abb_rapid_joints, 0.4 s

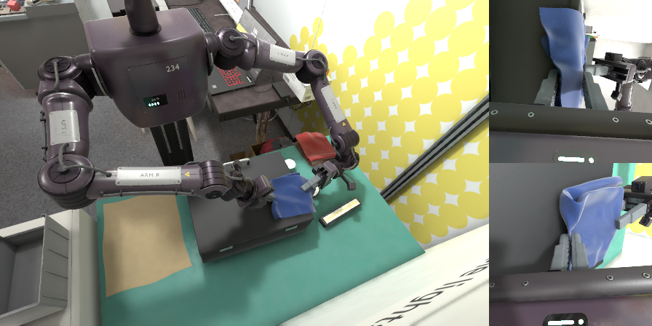R joints 85 9 -99 86 -39 2 -9, 471 207 143, 6 67 -74, 6 74 67, 3. L joints 57 70 -90 67 -20 80 128, 490 336 125, 14 -98 -16, 2 -15 99, 33. Torso joints 717. Base. Camera 743 -66 848, -50 30 -82, 44 90 6
T_ROB_R: MoveAbsJ [84.7,9.2,-98.7,86.0,-38.5,1.9,-9.4], vmax, fine, tool0;
T_ROB_R: g_MoveTo 3.2;
T_ROB_L: MoveAbsJ [57.4,70.2,-89.7,67.4,-20.1,80.3,127.5], vmax, fine, tool0;
T_ROB_L: g_MoveTo 32.7;
Set_torso [716.8];
Set_base [0.0,0.0,0.0];

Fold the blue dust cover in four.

T_ROB_R: MoveAbsJ [84.7,9.1,-98.7,85.8,-38.5,2.0,-9.5], vmax, fine, tool0;
T_ROB_R: g_MoveTo 0.0;
T_ROB_L: MoveAbsJ [58.8,70.5,-90.7,66.9,-20.8,81.1,127.7], vmax, fine, tool0;
T_ROB_L: g_MoveTo 19.5;
Set_base [-0.1,0.2,0.0];
